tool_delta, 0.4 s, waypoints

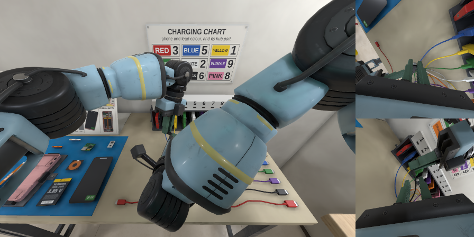R -18 307 279, 3 30 95, 37 -89 27, 24. L -41 307 334, -20 95 -24, 61 32 73, 12. Base. Head 0 37. Camera 426, 0 61 80, 100 0 0

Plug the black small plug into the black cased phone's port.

R506498518494508481500 L500500500500500500489 B500500500
